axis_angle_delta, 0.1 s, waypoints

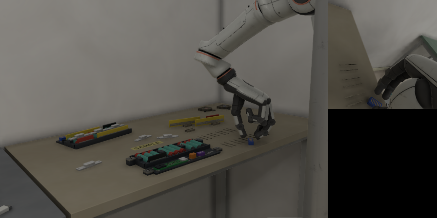R 538 147 839, -1 1 -100, -9 -100 -1, 24, tips 22 44 177, 34 89 178, 9 90 178, -14 57 94, -30 55 85. Base. Camera -518 355 1149, 98 7 -21, 7 -100 -3

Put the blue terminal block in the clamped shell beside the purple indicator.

position: -0.2 0.0 -1.0; gripper: 2.4; thumb: 0.0 -0.1 -0.1; index: 0.1 -0.1 0.0; middle: 0.0 0.1 0.0; ring: 0.0 0.1 0.0; little: 0.1 0.0 -0.1
base: 0.0 0.0 0.0
